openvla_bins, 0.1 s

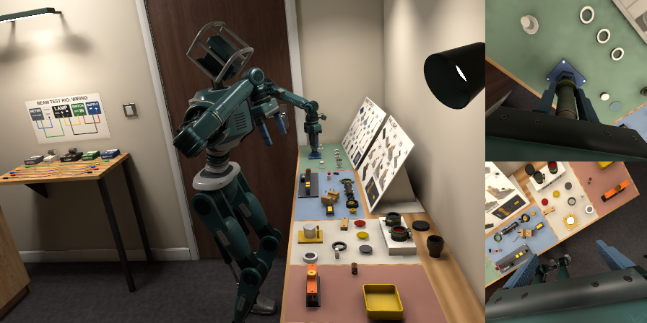R 112 -85 1259, 38 91 18, -48 36 -80, 110. L 389 -92 2033, 13 93 33, 34 27 -90, 38. Base. Camera 723, -14 -93 -34

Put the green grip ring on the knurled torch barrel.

128 128 128 128 128 128 255 128 128 128 128 128 128 77 128 128 128
